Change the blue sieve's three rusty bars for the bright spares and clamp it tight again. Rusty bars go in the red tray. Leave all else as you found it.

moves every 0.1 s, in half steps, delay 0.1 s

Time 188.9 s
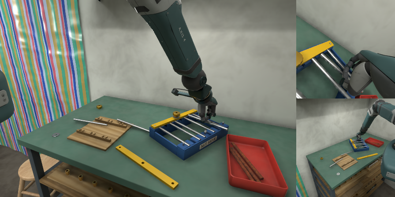C521 R559588410509600499574494567000t518540605i520550606m506545563e487473352

hold
hold
hold
R502502501500500500500
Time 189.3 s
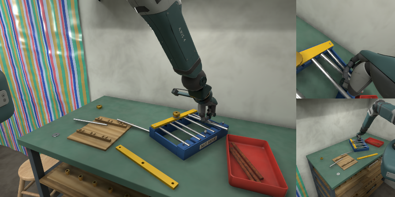C521 R559588410509600499574494567000t517540605i520550606m506545563e487473352

hold
hold
Ri501493495
Rt501508495
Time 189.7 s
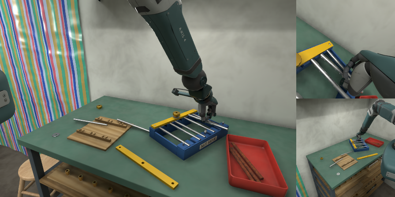C521 R559588410509600499574494567000t517540605i520550606m506545563e487473352

Rt501507495i501494496m500500499
Rt501502498i501498499m500501497
Rt500498500i500502501m500500498
Rm500499502
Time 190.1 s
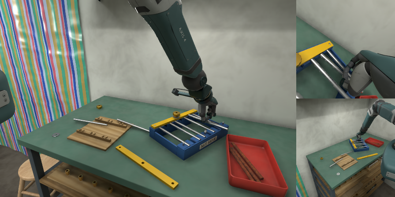C521 R559588410509600499574494567000t517540605i520550606m506546561e487473352

Rt500499500m500498505
Rt500501499i500500501m500499505
Rt501505497i501496498m500500504
R500500500t501506497m500500502
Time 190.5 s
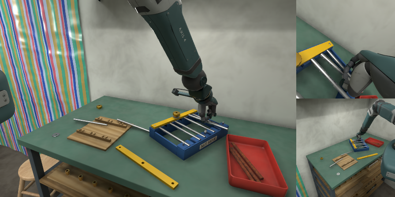C521 R559588410509600499574494567000t517538605i520551606m506544566e487473352

R502498501500504503500t501501499i500501499m500499503
R505496504502504504500t500494502i498509502m500499505
R507498504498498499500t500490502i498514502m500500506
R505502504495494496500i498511502m500500505
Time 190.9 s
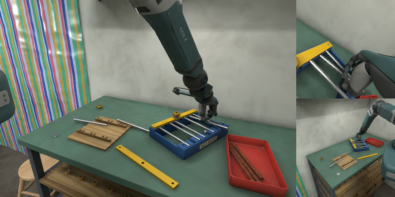C521 R560587411508600499575495566001t518535605i519558607m506543571e487473352

R503502503497494497500t500495501
Ri499501500
R500506500
R500512500t500501500
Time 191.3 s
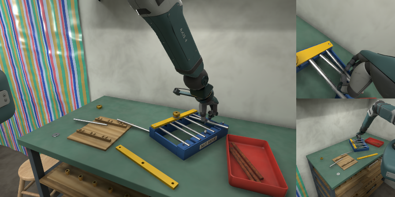C521 R560588411509600498573495568008t518530606i518564608m506543574e487474352

R500516500
R500512500i500499500
Rt500501500
hold
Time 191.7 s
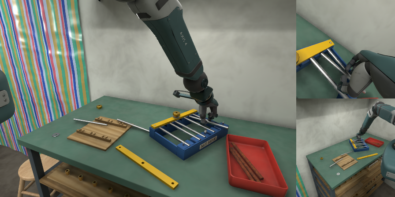C521 R560590411509600498573494568007t518531606i518563607m506543574e487476352

Rt500502500i500498501
R498506499t500504500i500496501
Rt500504500
Ri501495501
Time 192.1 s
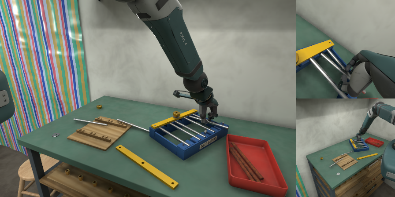C521 R560590411510600498573494568003t518533607i518560607m506543574e487476352

Rt500502500i501495501
Rt500502500
Rt500498500i499500500
Rt500501498i500498498m500500499
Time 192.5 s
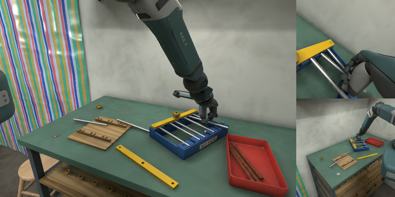C521 R560590411509600498573494568000t518535607i519556608m506543574e487476352

Rt501505496i501495496m500500497
Rt501507496i501493496
Rm500500497
R498502499t501507497i502492497m500500497
